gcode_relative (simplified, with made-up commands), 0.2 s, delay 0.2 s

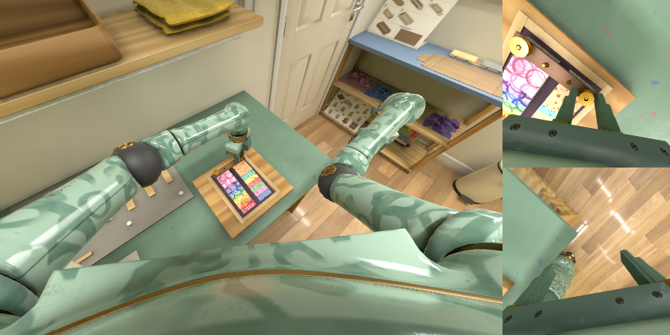R 438 -457 117, 0 0 -100, 0 -100 0, 110. L 504 -2 73, 0 1 -100, 86 -50 -1, 30. Base. Camera 109 -8 637, 51 -6 -86, -11 -99 0

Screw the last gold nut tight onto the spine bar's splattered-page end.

T2 G91 G1 X0.0 Y0.0 Z0.0 A0.0 B0.0 C0.0 S0.4
